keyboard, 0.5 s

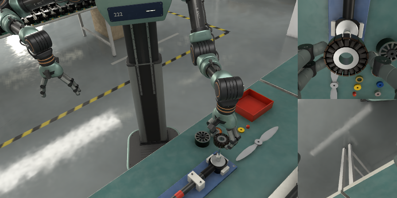R -431 574 782, 0 100 0, 100 0 4, 126, tips 0 -75 146, 12 74 147, -12 74 147. L 202 689 572, 1 100 0, -62 1 78, 50, tips 0 33 145, 12 -34 147, -12 -33 147. Base. Camera 868, -6 64 77, 100 10 0

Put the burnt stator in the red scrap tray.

L> d59 r9 w73 q19 x15
